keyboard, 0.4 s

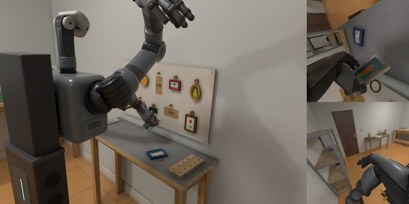R 71 -66 579, 70 71 6, 8 1 -100, 96, tips 17 -10 123, 29 104 124, 6 104 124, -13 40 66. L 10 441 1197, 62 51 60, -42 -44 79, 54, tips 17 -10 124, 27 -81 125, 6 -81 124, -14 -43 56. Base. Camera 596, 1 26 96, 100 -2 0

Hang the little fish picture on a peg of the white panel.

L> d16 r8 s4 i14 e6 j4 x15
